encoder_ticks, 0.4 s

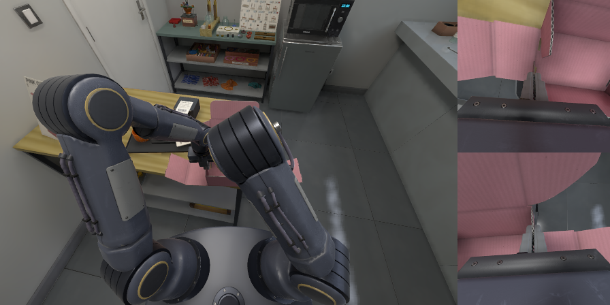R joints -61 59 -57 129 -20 -25 50, 481 -130 84, 68 -2 -74, -3 -100 0, 2. L joints -26 37 -10 111 -22 39 37, 422 96 86, 3 0 -100, 3 -100 0, 2. Torso joints 553. Base. Head 0 54. Camera 45 0 717, 58 0 -81, 0 -100 0
1358,2717,1400,3521,1825,1765,2612,2,1753,2473,1935,3306,1797,2490,2472,2,553,0,0,2048,2047,2667

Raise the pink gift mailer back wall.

1293,2917,1396,3609,2055,1502,2616,0,1755,2476,1934,3309,1796,2484,2471,0,553,0,0,2048,2047,2665
